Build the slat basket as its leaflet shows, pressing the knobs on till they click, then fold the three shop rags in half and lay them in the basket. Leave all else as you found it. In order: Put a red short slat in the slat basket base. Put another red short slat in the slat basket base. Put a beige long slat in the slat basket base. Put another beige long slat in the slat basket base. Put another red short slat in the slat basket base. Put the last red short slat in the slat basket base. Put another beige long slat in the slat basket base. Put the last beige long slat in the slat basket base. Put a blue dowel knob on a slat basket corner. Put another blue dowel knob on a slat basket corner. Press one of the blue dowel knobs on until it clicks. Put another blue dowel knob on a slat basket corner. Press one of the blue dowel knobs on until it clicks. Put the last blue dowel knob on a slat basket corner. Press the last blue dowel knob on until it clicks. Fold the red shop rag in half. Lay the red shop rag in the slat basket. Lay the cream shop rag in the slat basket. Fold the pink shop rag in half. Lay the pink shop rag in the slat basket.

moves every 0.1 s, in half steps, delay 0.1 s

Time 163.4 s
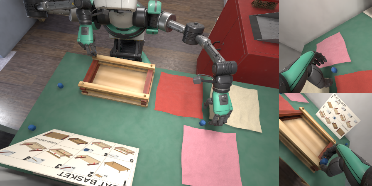C562 R446646393501600501500501400015t516533624i526562625m505563626r490543555l478542550e366619443 L584653305500600499484501599060t515491624i521416626m504416625r487415622l472413609e577631410

R499508502
R500510500
R500510500
R502508501
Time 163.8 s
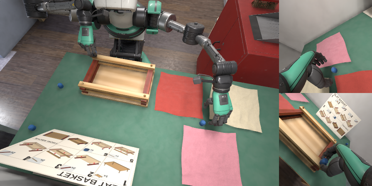C562 R446648393501600501500501400015t516533624i526562625m505563626r490543555l478542550e366620443 L584653305500600499484501599060t515491624i521416626m504416625r487415622l472413609e577631410

R499508502
R499510502
R500508500t502525490i495483493
R500506500
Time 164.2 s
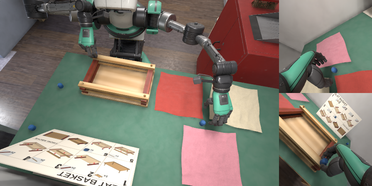C562 R446650394501600501500501400015t516533624i526562625m505563626r490543555l478542550e365621443 L584653305500600499484501599060t515491624i521416626m504416625r487415622l472413609e577631410

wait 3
R499502502t503531486i495479491m500482491l501500501
R499504502t503533485
R499506502t503535483i495477490m500480490
R499510502t504540479i494475488m500478488
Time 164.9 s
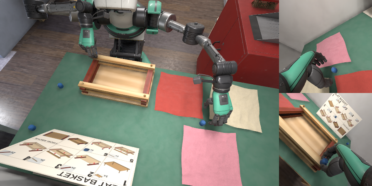C562 R446650394501600500500500400015t516533623i525562625m505563625r490544556l478542551e365621443 L584653305500600499484501599060t515491624i521416626m504416625r487415622l472413609e577631410

R500514500t505544474i492473486m499476486
R498516499t508545472m500474485
R496516499i492475486m504475485
R496516499t508544473m502474485
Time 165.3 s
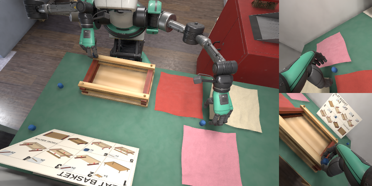C562 R446651394501600500500500400012t514534623i526559624m502562625r490544556l478542551e365621443 L584653306500600499484501599060t515491624i521416626m504416625r487415622l472413609e578631410

hold
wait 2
R498516501
R498518501
R498522501502500499500i493472485m500474485
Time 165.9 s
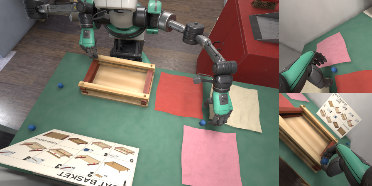C562 R446651394501600499500499400013t515534623i526559624m505563625r490544556l478542551e365622443 L584653306500600499484501599060t515491624i521416626m504416625r487415622l472413609e577631410

R498524501t508545471i493477489m500475486
R498526501 L499500498
R498526499
R498526499
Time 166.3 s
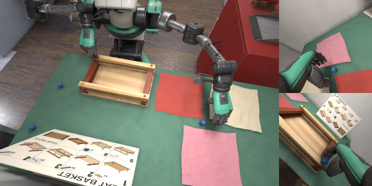C562 R446651394501600498499498400012t514534623i528559624m505563625r490544556l478542551e365622443 L584653306500600499484501599060t515491624i521416626m504416625r487415622l472413609e577631410

hold
Ri491479490
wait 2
R498522499
R499520498
R499516498
R498512499
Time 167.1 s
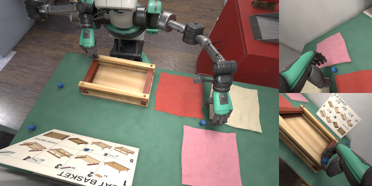C562 R446652394502600498500498400012t514535623i528559624m505563625r490544556l478542551e364622443 L584653306500600499484501599060t515491624i521416626m504416625r487415622l472413609e577631410

R499508498
R499504498e501494502
R498502499
R498500499
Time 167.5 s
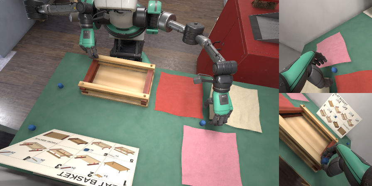C562 R446651394501600500500500400012t514535623i528559624m505563625r490544556l478542551e365622443 L584653305500600499484501599060t515491624i521416626m504416625r487415622l472413609e577631410

hold
hold
Rt507539478i492481492m500478489
R499500498t505533484i493484494m500481491r500500499l500500499
Rt504526489i494487495m502485493l500501499
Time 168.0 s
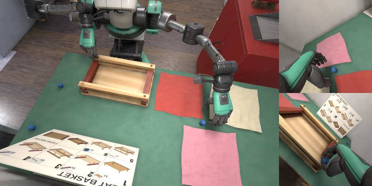C562 R446651394502600500500500400012t514535623i526561625m502563625r490544556l478542551e365621443 L584653305500600499484501599060t515491624i521416626m504416625r487415622l472413609e577631410

Rt504518494i497491497m504489496r500501498
R496500499t503511497i497495498m503493498
Rt501508498i498495499m501495499r499500500
R498496499t500506498i498496499m501497499l500499500
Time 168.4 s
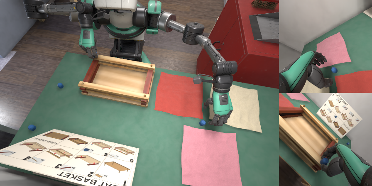C562 R446651394501600500500500400016t515532624i525563625m505563625r490544554l478543550e365621443 L584653305500600499484501599060t515491624i521416626m504416625r487415622l472413609e577631410

R498494501t500506499i498496499r500499501l500499501
R499492502t500505499m501498499
R500490500t500504499i498497499r500499502l501499502
hold
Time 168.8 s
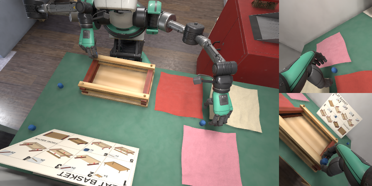C562 R446651394501600501500501400018t514531624i525564626m506564626r490543555l478542551e365621443 L584653305500600499484501599060t515491624i521416626m504416625r487415622l472413609e577631410

R499492502t499504499m500498499r500499502l501499502
Rt499504499r500499502
hold
Rt500504499r500500502l501500501
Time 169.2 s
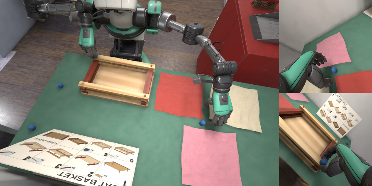C562 R446650393501600500500500400020t514530624i524565626m506565626r490542558l478541553e365621443 L584653305500600499484501599060t515491624i521416626m504416625r487415622l472413609e577631410

hold
Rt500503499i500497499m500498499l500500501
Rt500501500i500499500m500499500r500500499l500500499
Rt500499500i500501500m500501500l500500499
Rt500499500m500501500
Rt500498500i499502500m500502500
Rt500497500i500502500m500502500
Rt500494500i500506500m500505500r500500501l500500501
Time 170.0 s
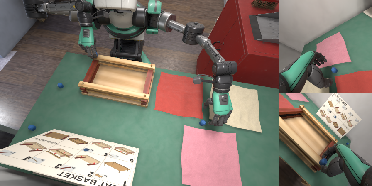C562 R446650394502600500500500400023t514529624i525567626m506567626r490542558l478541553e365621443 L584653305500600499484501599060t515491624i521416626m504416625r487415622l472413609e577631410

Rt501490500i500509499m500509499r500500503l501498503
Rt501492500m500507499r500500504
Rt501495500i499504500l501498503
Ri499501500r500500502l500500502
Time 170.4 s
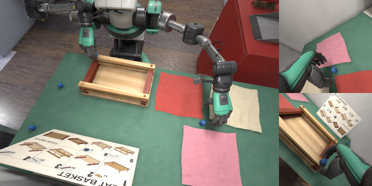C562 R446650394501600500500500400040t514520624i524575625m506575625r490541561l479539555e365621443 L584653305500600499484501599060t515491624i521416626m504416625r487415622l472413609e577631410

Rr500500502l500500502
Ri500499500r500500502
Rl500500502
Rr500499501
Rr500499501
Rr500499501
R500498500
R500494500r500500501
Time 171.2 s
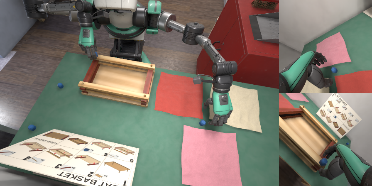C562 R446650394501600500500500400042t515518624i524575626m506576625r490541565l478539559e365621443 L584653305500600499484501599060t515491624i521416626m504416625r487415622l472413609e577631410

R500488500
R499480502
R498474499
R490472493500498500500
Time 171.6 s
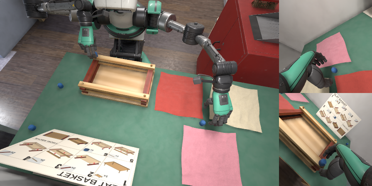C562 R446647394501600500500500400042t515518624i524575626m506576625r490540566l478539559e365620443 L584653305500600499484501599060t515491624i521416626m504416625r487415622l472413609e577631410

R481472486500494500500i500501500
R467478477500488500500
R457486470500484500500t500499500
R445496462500480500500
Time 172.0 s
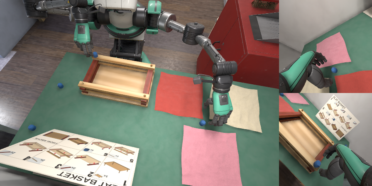C562 R442642391501600500504500400043t515518624i524576626m506576625r490540566l478539559e364621445 L584653305500600499484501599060t515491624i521416626m504416625r487415622l472413609e577631410

R440502457500476500500m500501500
R436506455500474500500
R434504455498476499500i500501500e482526524
R434504455498476499500e485522521
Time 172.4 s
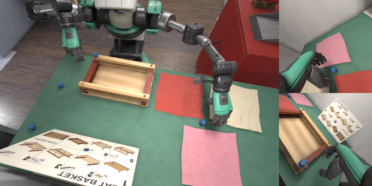C562 R430642382501600501520501402044t515517624i524576626m506576625r490540566l478539559e359628449 L584653305500600499484501599060t515491624i521416626m504416625r487415622l472413609e577631410

R437504453498476499500e490520512
R437506453500474500500e494516505
R437506453500474500500t500499500e498510499
R436504455498476499500
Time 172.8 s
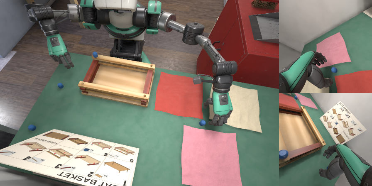C562 R417643372501600501537500407044t515517624i524577626m506577625r490540566l478539559e357632452 L584653305500600499484501599060t515491624i521416626m504416625r487415622l472413609e577631410

R440506457498478499500
R445512460500480500500
R455520463499484502500
R465530470498488501500
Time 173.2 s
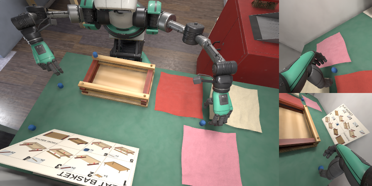C562 R404644362502600500552500414045t514517624i524577626m506577625r490540566l478539559e357634450 L584653305500600499484501599060t515491624i521416626m504416625r487415622l472413609e577631410

R474538475
R482544482500498500500
R490546486
R493544489
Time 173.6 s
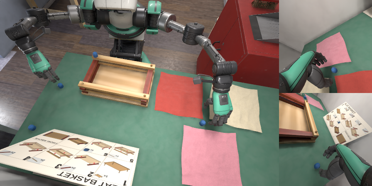C562 R398652357501600500556499417045t514517624i524577626m506577625r490540566l478539559e358636448 L584653305500600499484501599060t515491624i521416626m504416625r487415622l472413609e577631410

R495540494
R497534497
R498526499
R499516502
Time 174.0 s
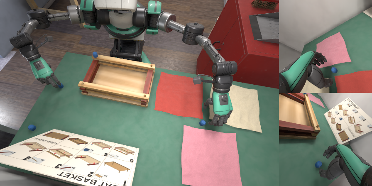C562 R397661355501600500556499417045t514517624i524577626m506577625r490540566l478539559e357639449 L584653305500600499484501599060t515491624i521416626m504416625r487415622l472413609e577631410

R501510502
hold
R500502500
hold
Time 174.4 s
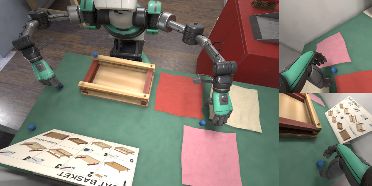C562 R397663355501600500556499417045t514517624i524577626m506577625r490540566l478539559e356640450 L584653305500600499484501599060t515491624i521416626m504416625r487415622l472413609e577631410

hold
R500500500
R500504500
R500512500e498496506
R499516502
R499518502
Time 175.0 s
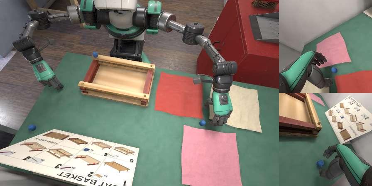C562 R397665355501600500556499417045t514517624i524577626m506577625r490540566l478539559e356640450 L584653305500600499484501599060t515491624i521416626m504416625r487415622l472413609e577631410

R499520502
R500520500
R500518500
R500514500
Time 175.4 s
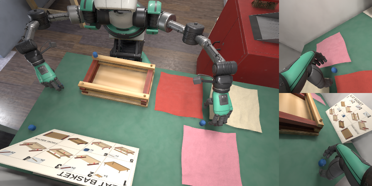C562 R397669355501600500556499417045t514517624i524577626m506577625r490540566l478539559e356641451 L584653305500600499484501599060t515491624i521416626m504416625r487415622l472413609e577631410

R500508500498500501500
hold
hold
hold
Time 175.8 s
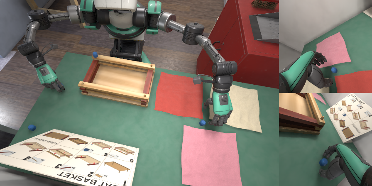C562 R397671354500600499556499417045t514517624i524577626m506577625r490540566l478539559e356642451 L584653305500600499484501599060t515491624i521416626m504416625r487415622l472413609e577631410

Rt501505500i500494500m500495500
hold
Rt500505500i500494500
Rt500505500i500494500m500495500
Rt500504500i500494500
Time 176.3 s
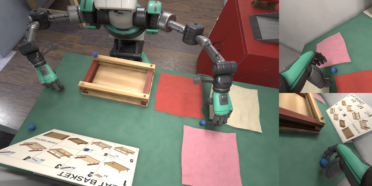C562 R397671354500600499556499417036t515521624i524571626m506572625r490540566l478539559e356642451 L584653305500600499484501599060t515491624i521416626m504416625r487415622l472413609e577631410

Rt500504500i500493500m500495500
Rt500505500i500493500m500495500
Rt500505500i500493500m500495500
Rt500505500i500493499m500495500
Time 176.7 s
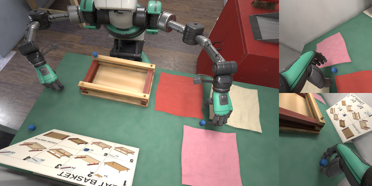C562 R397671354500600499556499417024t515526625i524563626m506566625r490540566l478539559e356642451 L584653305500600499484501599060t515491624i521416626m504416625r487415622l472413609e577631410

Rt500501500m500495500
Rt500506498m500498499
Rt502518495i498492497m500495497r500500498l501501498
Rt503528490i497488495m500491495r500500497
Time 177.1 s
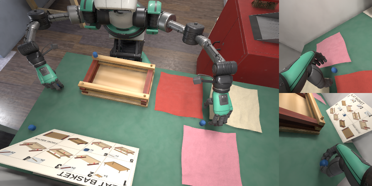C562 R397671354500600499556499417019t515527625i524559626m506562626r490540566l478539559e356642451 L584653305500600499484501599060t515491624i521416626m504416625r487415622l472413609e577631410

Rt503529489i497486494m500488494l501501497
Ri497485494m499487494r500500497
Rr500500497l500500498
Rr500500497l500500498
